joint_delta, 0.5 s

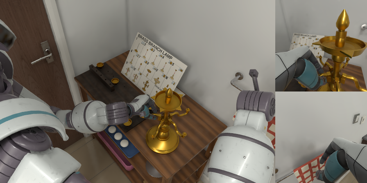R joints 56 68 -27 104 48 -69 86, 767 -504 442, 45 37 -81, 64 -76 0, 11, tips 21 36 153, 23 81 155, 8 54 92. L joints 31 3 -53 119 -32 -97 92, 570 -141 208, 44 -33 -84, -76 -63 -15, 2, tips 24 -42 154, 24 -72 155, 8 -55 79. Torso joints 538. Base. Camera 61 -608 1117, 44 51 -74, 76 -65 0

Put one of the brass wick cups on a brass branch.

R500500500500500500500499t500500500i500500500m500500499 L500500500500500500500507t499504500i499494500m500501511
